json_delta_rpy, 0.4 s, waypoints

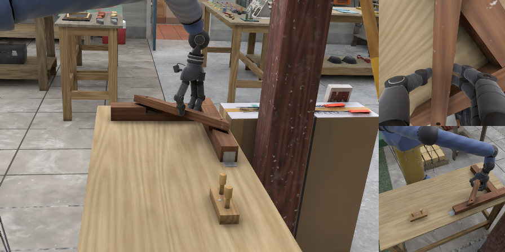R 858 96 88, -16 -7 -99, 88 45 -17, 37, tips 0 -30 175, 15 30 177, -15 30 177. Base. Camera 134 -1279 644, 44 82 -37, 89 -45 6

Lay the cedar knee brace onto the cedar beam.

{"arm": {"position": {"x": 1.8, "y": 0.6, "z": -6.6}, "rotation": {"roll": 0.2, "pitch": -0.1, "yaw": -0.2}, "grip": 0.15, "thumb": {"thumb_x": 0.0, "thumb_y": 29.1, "thumb_z": -11.8}, "index": {"index_x": 0.0, "index_y": -24.0, "index_z": -7.8}, "middle": {"middle_x": 0.0, "middle_y": -23.9, "middle_z": -7.7}}, "base": {"forward": 0.0, "left": -0.1, "turn_left": 0.0}}
